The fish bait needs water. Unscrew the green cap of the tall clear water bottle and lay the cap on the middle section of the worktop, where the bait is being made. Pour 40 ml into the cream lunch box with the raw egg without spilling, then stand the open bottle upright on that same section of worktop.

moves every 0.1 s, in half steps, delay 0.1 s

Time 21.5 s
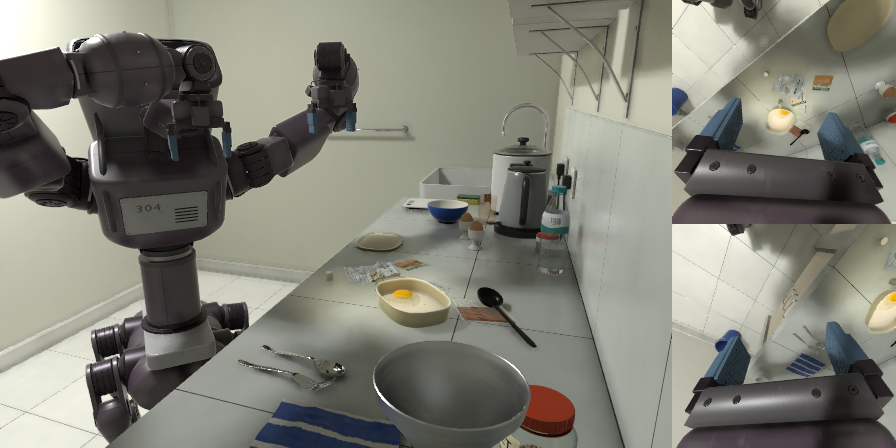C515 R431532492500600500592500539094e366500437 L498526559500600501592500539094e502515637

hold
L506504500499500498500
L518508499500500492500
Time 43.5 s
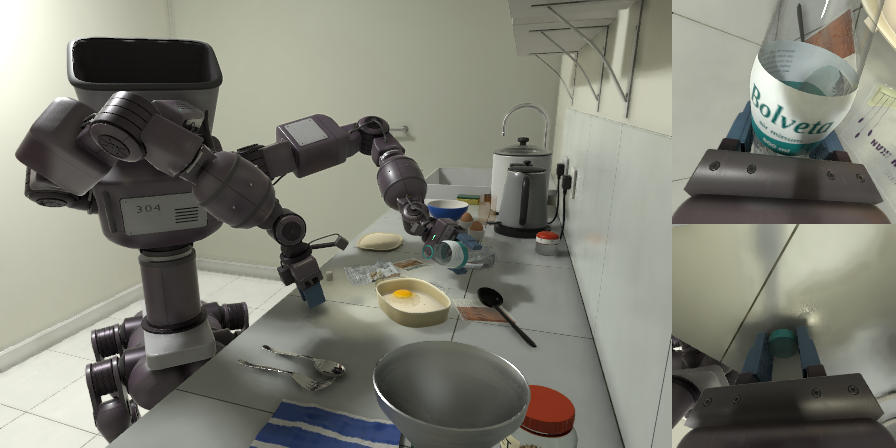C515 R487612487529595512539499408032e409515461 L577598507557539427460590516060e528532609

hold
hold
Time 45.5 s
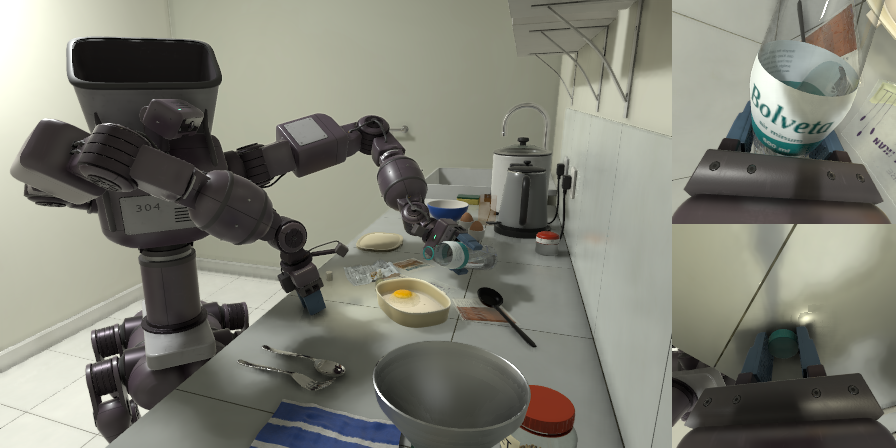C515 R487616487529595512540500408032e406527452 L577598507557539428460590517060e529531608

hold
hold
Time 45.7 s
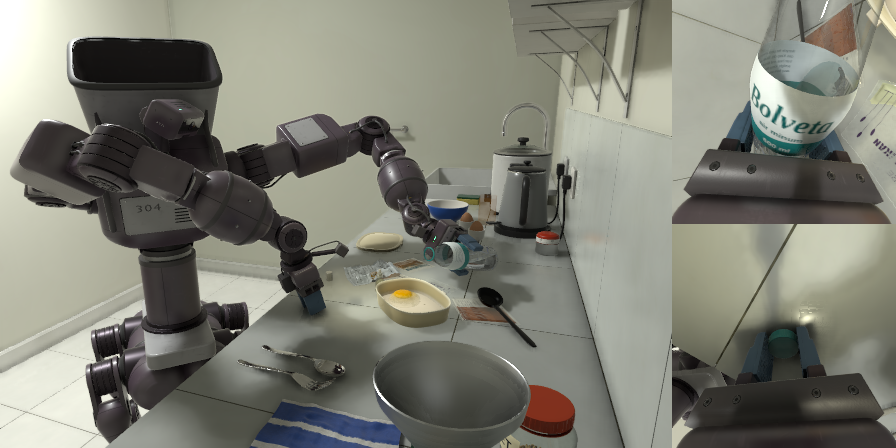C515 R487616487528595512540500408032e406527452 L578598507557539428460590517060e529531608

hold
R500500500500500500520
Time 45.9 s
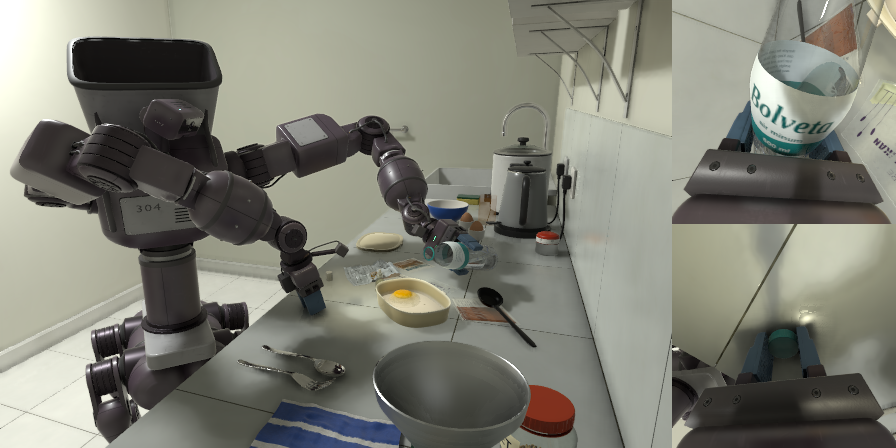C515 R487616487528595512540500408032e406527452 L578598507557539428460590517060e529531609

hold
hold
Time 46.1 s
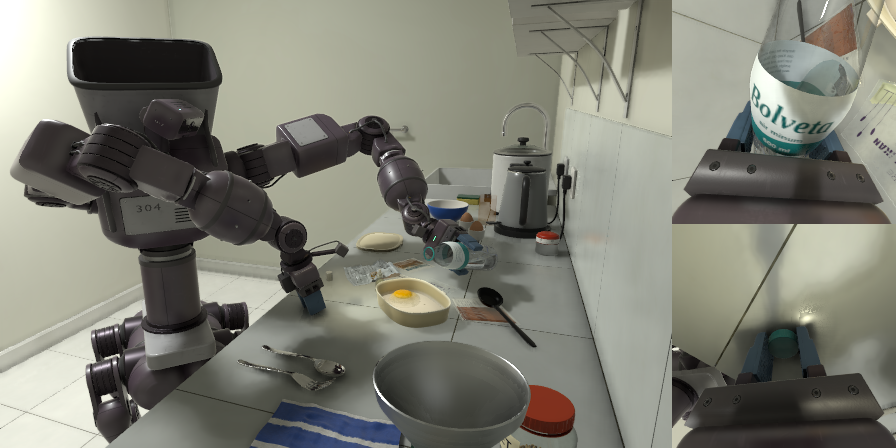C515 R487616487528595512540500408032e406527452 L578598507557539428460590517060e529531609

hold
hold
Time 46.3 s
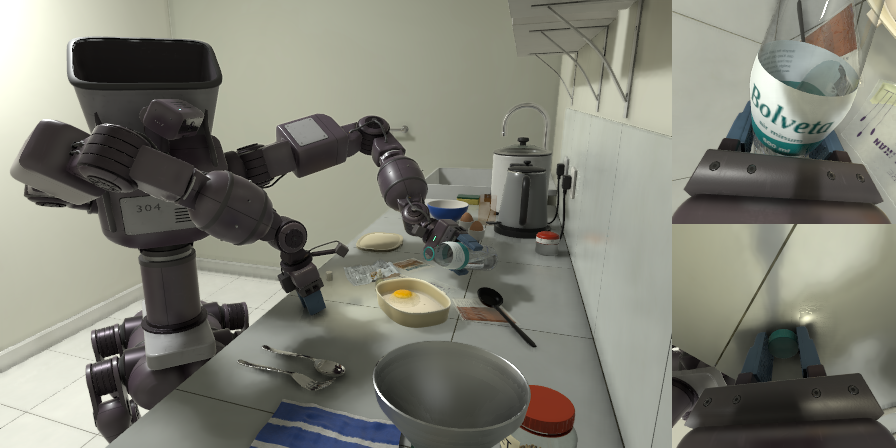C515 R487616487528595512540500408032e406527452 L578598507557539428460590517060e529531609

R500500500
hold
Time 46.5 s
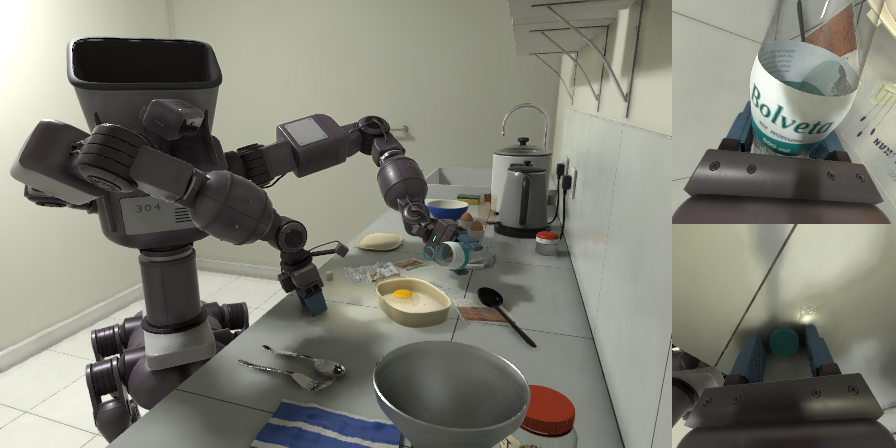C515 R487616487528595512540500408052e406527452 L578598507557539428460590517060e529531609

hold
hold
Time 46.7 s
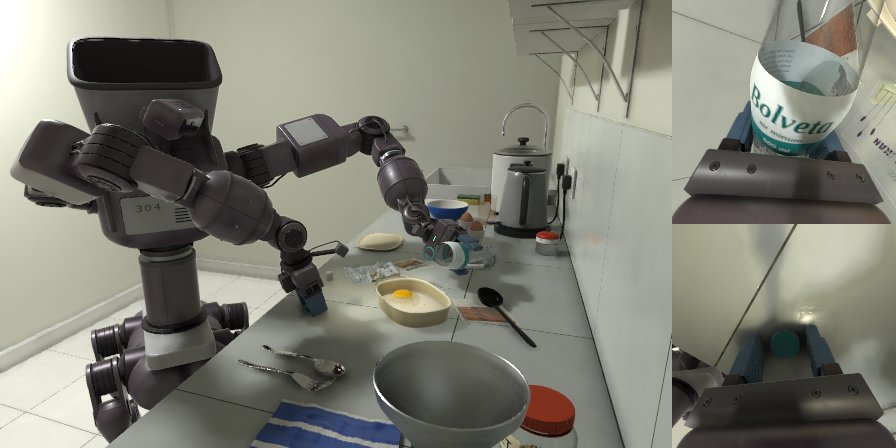C515 R487616487528595512540500408052e406527452 L578598507557539428460590517060e529531609

R498492499
R493480498 L500500500501500498500
R488460495 L498502499503500495500e501508502
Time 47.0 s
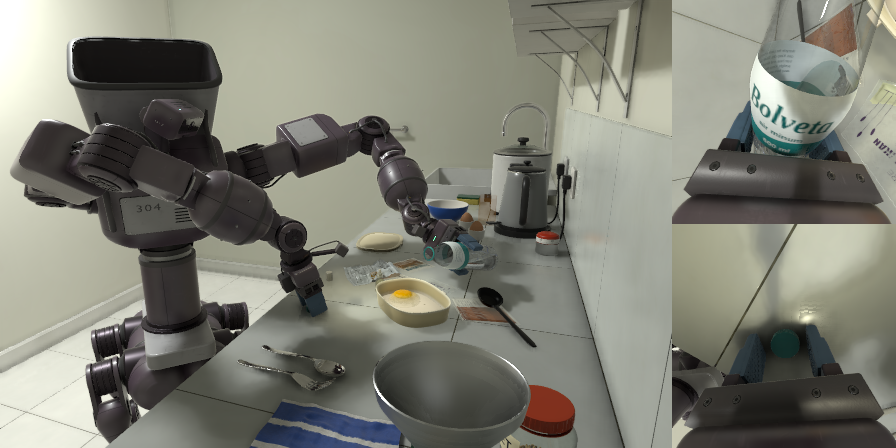C515 R487615487528595512540500408052e405527452 L578598507557539428460590517060e529531609

R481444493 L496502499505500495500e501510502
R471424487 L496504499505500495500
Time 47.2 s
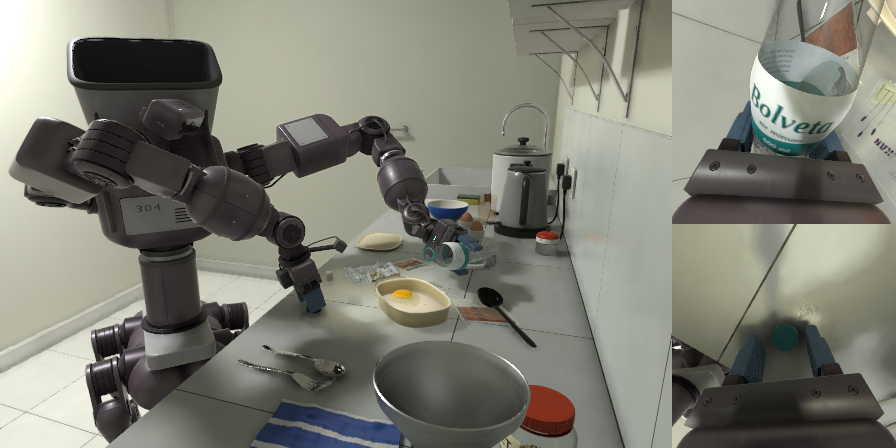C515 R486612487528595512540500408052e404525451 L578598507558538428462591518060e529532608

R465408485 L495504497504500493500
R460402482 L495506497506500490500
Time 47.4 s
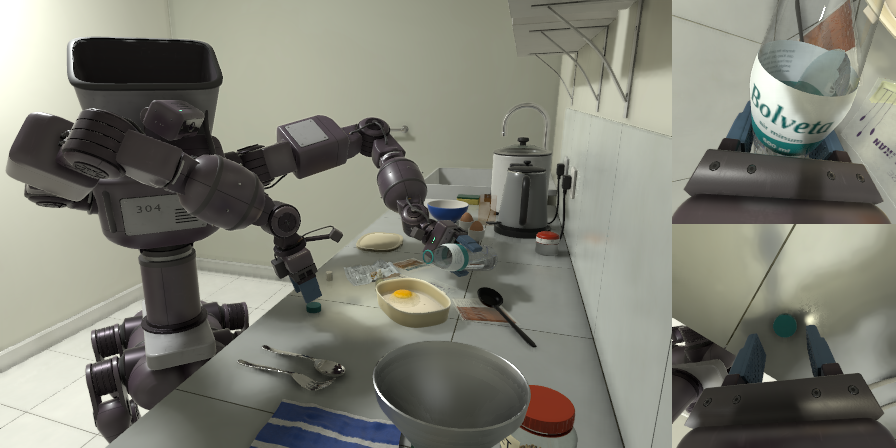C515 R483605485529595512540500408052e400519449 L577599507559538429463591519060e529533609

R460404482e441438483 L495508497507500490500
R462414482 L497510497507500490500
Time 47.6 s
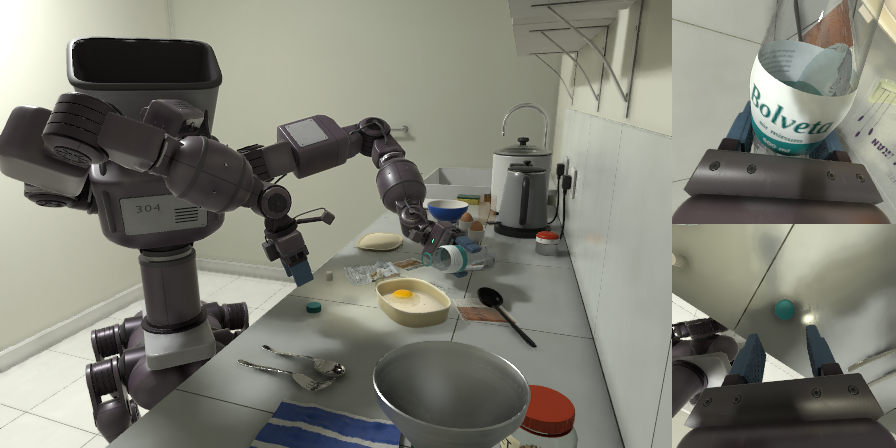C515 R480597484529595512540500408052e394513447 L577599507559538429466592520060e529533608

R467426486 L496506499507500490500
R476448490 L498500499507500490500
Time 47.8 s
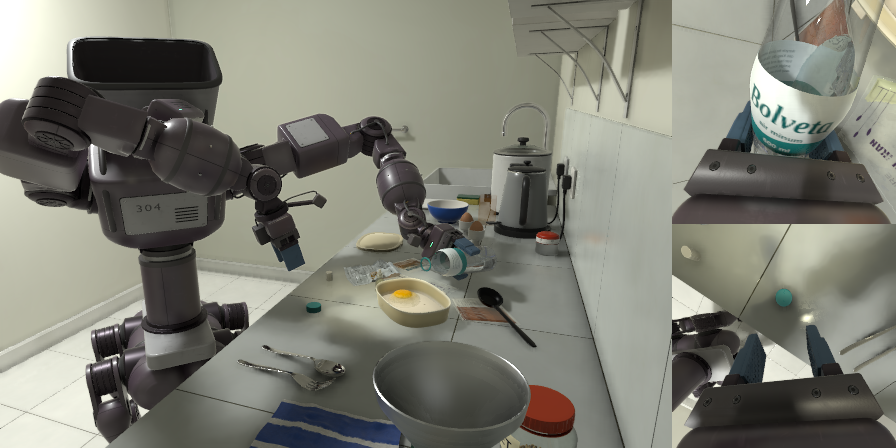C515 R475585482529595512540500408052e388507446 L576601506561537430470593523060e530532606

R485466492 L499494498507500490500
R493480496 L500486500506500490500
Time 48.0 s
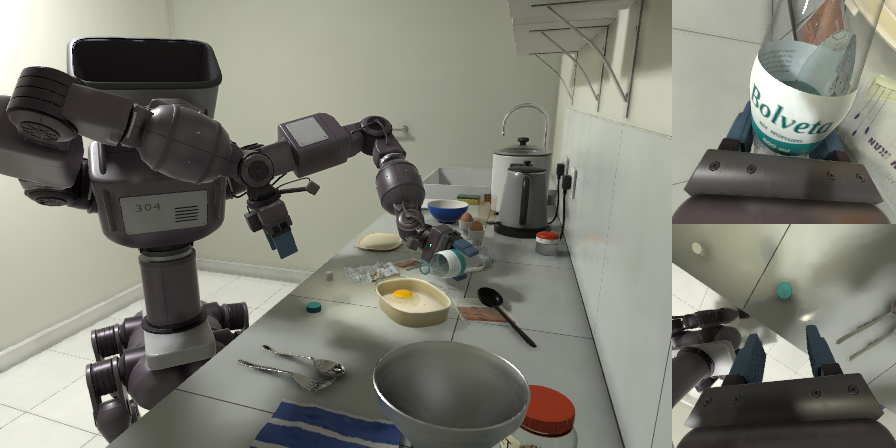C515 R472579481529595513540500408052e385504445 L576601506562537431473593525060e530531605

R496492501 L501486502506500492500
L501488502504500493500
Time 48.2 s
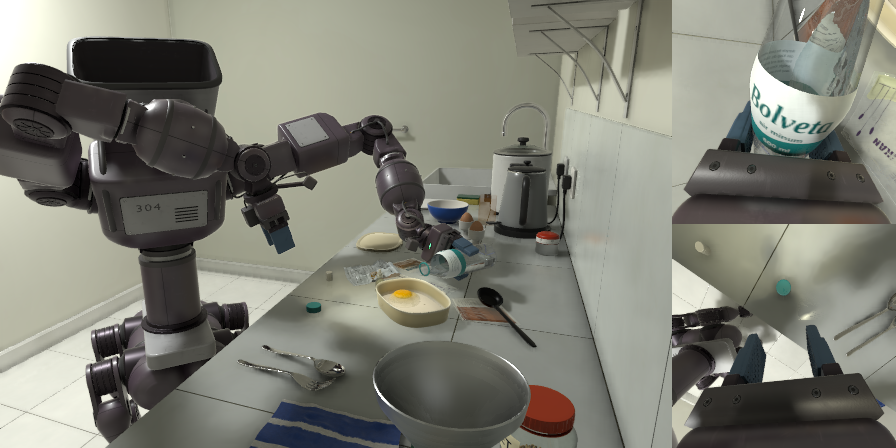C515 R471577480529595513540500408052e383503444 L576600506564536432477593527060e530531605

L502490499504500493500
L500492500
